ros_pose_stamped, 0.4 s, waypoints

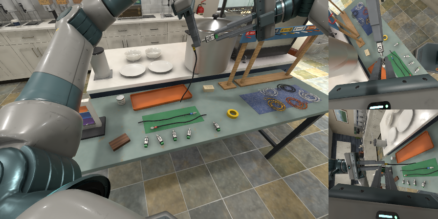R 716 143 1229, -22 87 -44, 8 -43 -90, 13. L 694 216 1197, 25 -36 -90, -94 -31 -13, 13. Camera 128 43 1384, 61 36 -70, 50 -87 0
right_pose: {position: {x: 0.7163, y: 0.1434, z: 1.2288}, orientation: {x: -0.842, y: -0.093, z: 0.073, w: 0.526}}
right_gripper: {position: 0.0127}
left_pose: {position: {x: 0.6944, y: 0.2156, z: 1.1969}, orientation: {x: 0.782, y: -0.581, z: 0.213, w: 0.074}}
left_gripper: {position: 0.0131}

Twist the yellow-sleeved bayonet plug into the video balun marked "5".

right_pose: {position: {x: 0.7160, y: 0.1433, z: 1.2290}, orientation: {x: -0.844, y: -0.095, z: 0.075, w: 0.522}}
right_gripper: {position: 0.0000}
left_pose: {position: {x: 0.6990, y: 0.2055, z: 1.2029}, orientation: {x: 0.782, y: -0.581, z: 0.213, w: 0.073}}
left_gripper: {position: 0.0000}
